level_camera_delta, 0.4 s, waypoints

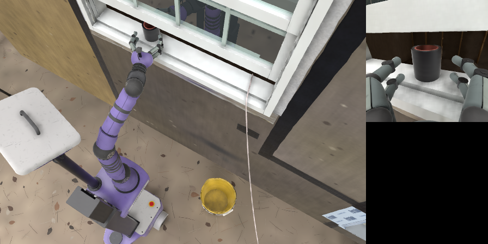R -184 1047 872, 18 0 98, 98 0 -18, 93, tips 18 -55 147, 18 54 146, -18 54 146, -18 -54 146. Camera 2676, -3 91 41, 100 3 0

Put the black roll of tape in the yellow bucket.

R509502547500500500477t500506501i500489500m500489500r500511500
